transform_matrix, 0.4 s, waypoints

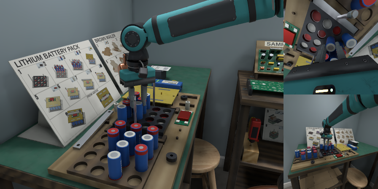R 617 89 896, 0 0 -100, 61 79 0, 31. Camera 289 711 1217, 42 -83 -38, -90 -45 -1
matrix: -0.792 0.610 0.000 0.617 0.610 0.792 0.004 0.089 0.002 0.003 -1.000 0.896; gripper: 0.031

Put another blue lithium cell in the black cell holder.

matrix: -0.792 0.610 0.000 0.617 0.610 0.792 0.003 0.090 0.002 0.002 -1.000 0.895; gripper: 0.046
